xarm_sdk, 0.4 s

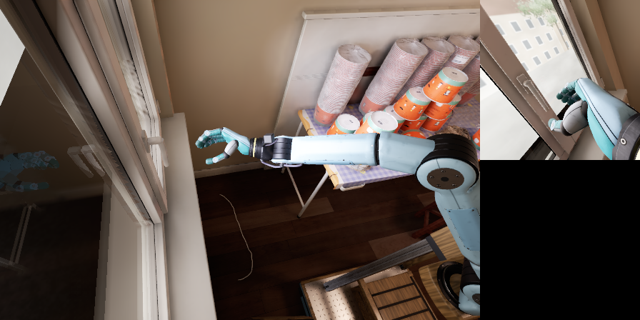R 903 -567 1278, 93 23 -30, 31 -92 24, 46, tips 15 16 124, 21 77 125, 4 77 125, -12 78 122, -28 80 109. Camera 954 -105 1890, -20 -55 -81, -97 23 8
arm.set_servo_cartesian([902.6, -567.0, 1277.9, 141.5, -67.2, 54.7])
arm.set_gripper_position(405)
arm.move_thumb(15.2, 16.3, 124.0)
arm.move_index(21.0, 77.1, 125.3)
arm.move_middle(4.1, 77.2, 125.1)
arm.move_ring(-12.4, 78.2, 121.7)
arm.move_little(-27.5, 80.0, 109.4)

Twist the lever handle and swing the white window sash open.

arm.set_servo_cartesian([931.5, -574.7, 1271.7, 137.2, -77.9, 50.7])
arm.move_thumb(15.3, 16.4, 124.5)
arm.move_index(20.9, 77.2, 125.3)
arm.move_middle(4.1, 76.5, 125.0)
arm.move_ring(-12.4, 78.0, 121.7)
arm.move_little(-27.5, 79.9, 109.5)
